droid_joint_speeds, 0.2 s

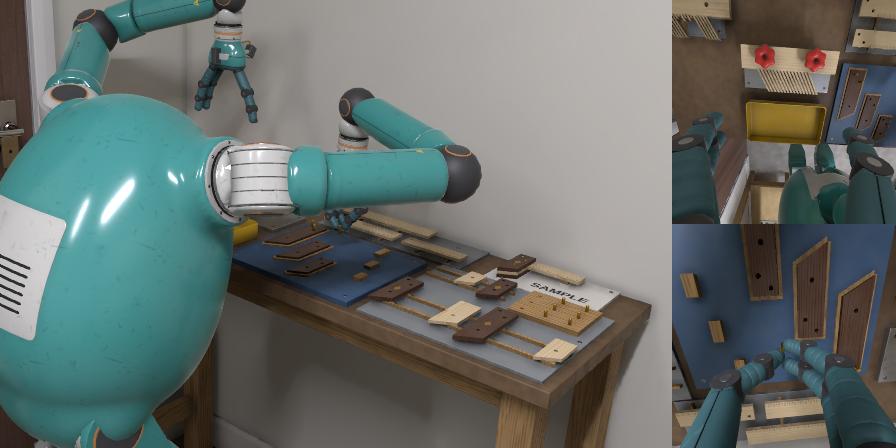R joints 96 57 -58 111 94 -97 -14, 450 -115 64, -3 6 -100, 2 100 6, 0, tips 0 -8 145, 12 7 147, -12 5 146. L joints 123 74 -66 106 -65 106 -25, 439 198 237, 0 0 -100, 0 -100 0, 126, tips 0 75 145, 12 -74 147, -12 -74 147. Torso joints 416. Base. Camera -848 -1065 640, 75 56 -34, 61 -79 5

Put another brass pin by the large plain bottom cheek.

[0.22, -0.60, -0.11, -0.11, -0.09, -0.05, 0.50, 1.00, 0.000, 0.000, 0.000, 0.000, 0.000, 0.000, 0.000, 0.000, 0.000, 0.00, 0.00, 0.00, 0.00, 0.00, 0.00, 0.00, 0.00, 0.000, 0.000, 0.000, 0.000, 0.000, 0.000, 0.000, 0.000, 0.000, 0.000, 0.000, 0.000, 0.00]
